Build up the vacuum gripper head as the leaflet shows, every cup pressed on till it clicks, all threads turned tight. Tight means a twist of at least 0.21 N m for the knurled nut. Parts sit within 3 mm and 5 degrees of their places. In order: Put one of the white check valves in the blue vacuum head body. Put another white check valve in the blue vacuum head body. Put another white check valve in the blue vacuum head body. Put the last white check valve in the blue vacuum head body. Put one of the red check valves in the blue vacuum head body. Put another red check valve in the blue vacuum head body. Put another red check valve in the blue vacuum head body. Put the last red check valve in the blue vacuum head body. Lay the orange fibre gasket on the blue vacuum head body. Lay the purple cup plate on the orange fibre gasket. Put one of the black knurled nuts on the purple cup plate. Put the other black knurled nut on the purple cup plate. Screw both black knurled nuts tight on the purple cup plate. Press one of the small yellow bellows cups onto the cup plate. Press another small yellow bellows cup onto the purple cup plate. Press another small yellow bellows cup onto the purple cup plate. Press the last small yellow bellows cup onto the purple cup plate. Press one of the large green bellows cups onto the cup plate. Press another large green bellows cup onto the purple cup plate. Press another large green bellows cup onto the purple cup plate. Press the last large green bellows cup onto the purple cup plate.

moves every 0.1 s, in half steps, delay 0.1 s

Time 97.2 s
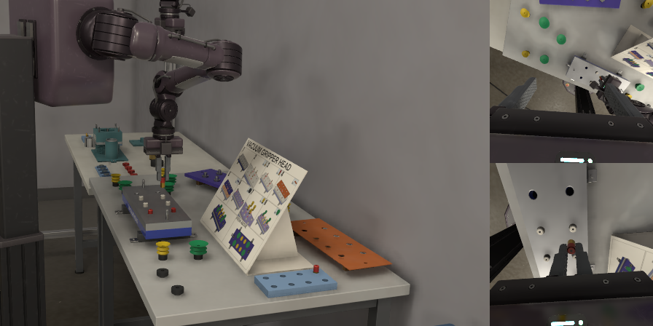C513 R441625716500600499594500534013e484529664 L439538767500600500564500423110e364459760

R475532573502498499500
R483536547
R495522521
hold
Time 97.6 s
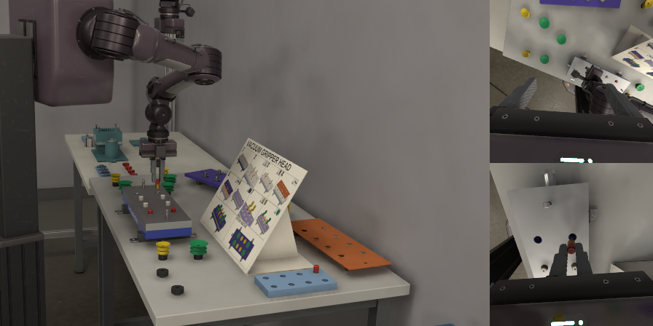C513 R435632733500600499594500535013e472534677 L439538768500600500564500423110e364459760

R502498495
R501498496
hold
hold
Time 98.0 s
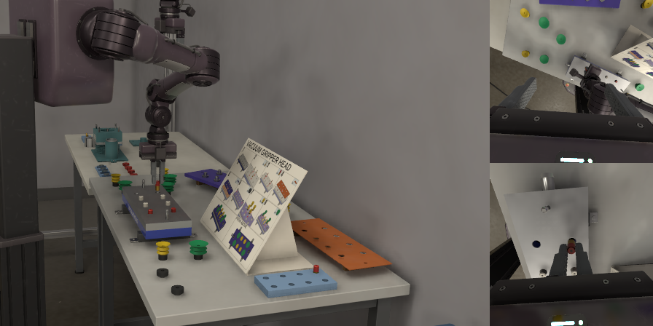C513 R436633734500600500594500535013e471534677 L440538767500600500564500423110e364459760

hold
R500498494e501494502
hold
hold
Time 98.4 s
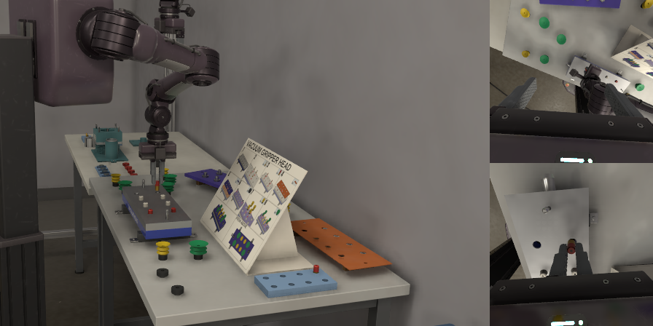C513 R435633734500600500594500535013e471534677 L439538768500600500564500423110e364460760

hold
hold
R499500498
R501502497
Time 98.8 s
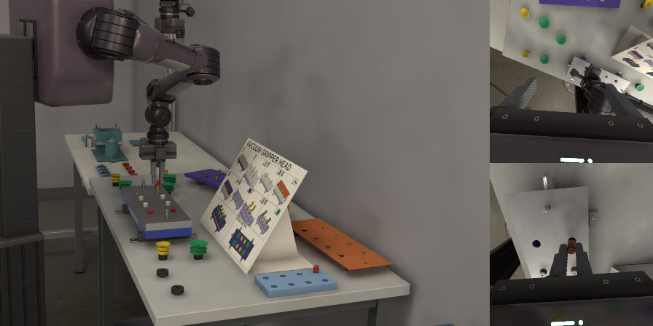C513 R435633734500600500594500535013e471533677 L439538767500600500564500423110e364459760

R502504495
R502506495
R501508496
R499510498
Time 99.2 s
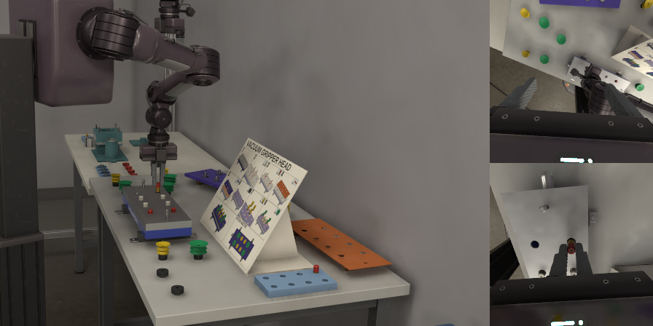C513 R436635733500600500594500535013e471534677 L439538767500600500564500423110e364460760

R499510498
R499510496
R499508498
R501508497
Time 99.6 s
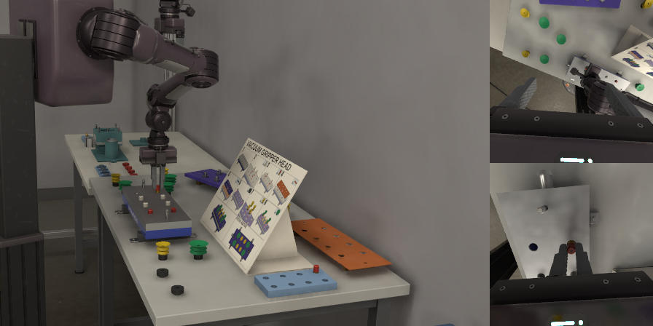C513 R436637733500600500594500535013e471535677 L439538767500600500564500423110e364460760

R501510496
R501510496
R499508498
R499506498
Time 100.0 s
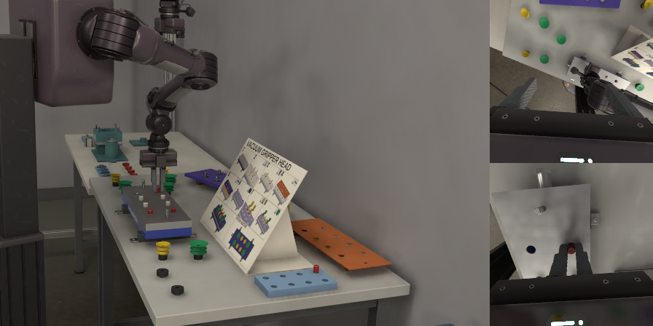C513 R436640733500600500594500535013e470537677 L439538767500600500564500423110e364460760

R499498498
hold
hold
hold
hold
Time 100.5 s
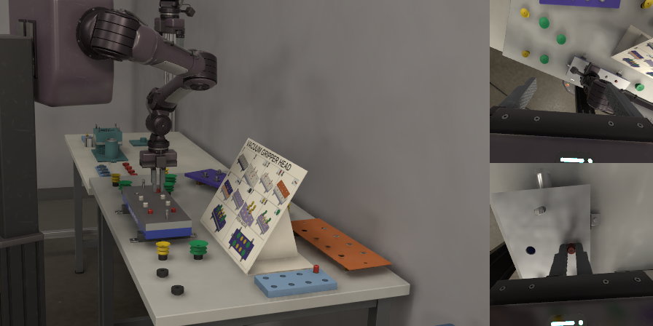C513 R436640734500600500594500535013e470537677 L439538767500600500564500423110e364460760

hold
R501498496500500500511
hold
hold
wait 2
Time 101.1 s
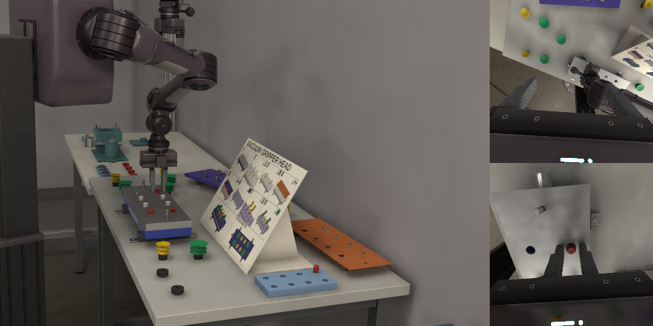C513 R436640733500600500594500535024e470537677 L439538767500600500564500423110e364460760

R499486496
R499468496
R510462480
R527468450500500500505
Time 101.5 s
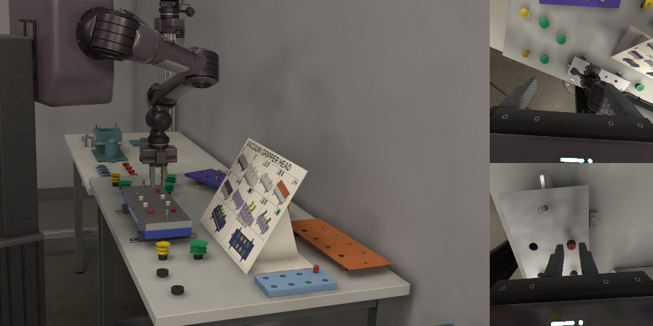C513 R436635733500600500594500535024e471535677 L439538767500600500564500423110e364460760

R542476428
R551482412
R556484406e562480418
R555486404e556476414
